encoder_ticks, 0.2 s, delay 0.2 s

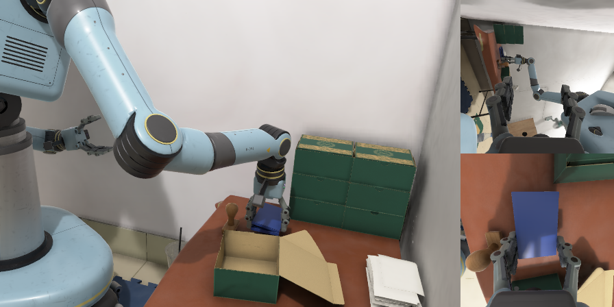R joints 12 47 92 51 -75 -27, 443 -482 31, 14 6 -99, 46 -89 1, 67. L joints -13 3 99 116 -78 -29, 301 61 147, 33 -90 29, -10 27 96, 84. Torso joints 102. Camera -276 -1034 547, 67 65 -35, 71 -70 6
2179,2583,3094,2632,1190,1742,67,1904,2085,3178,3372,1161,1724,84,102

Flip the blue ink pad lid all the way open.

2129,2766,3235,2804,1183,1876,50,1904,2085,3177,3372,1161,1724,84,102
